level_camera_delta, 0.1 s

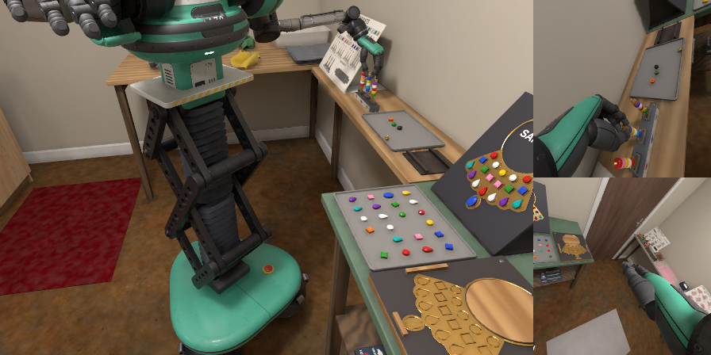R -226 71 418, 0 100 0, 70 0 -72, 30, tips 55 104 74, 27 143 97, 5 153 102, -18 145 97, -40 123 85. L 375 416 1330, 0 100 0, -79 0 61, 3, tips 15 -38 124, 22 -60 126, 4 -53 124, -12 -51 122, -28 -53 109. Base. Camera 1334, -2 55 84, 100 4 0

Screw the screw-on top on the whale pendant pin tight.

R500500500500500500499i500500500m500500499r500500500l500500500 L501500500500521500497t502485495i499514495m500502499r500500500l500499500 B500500500
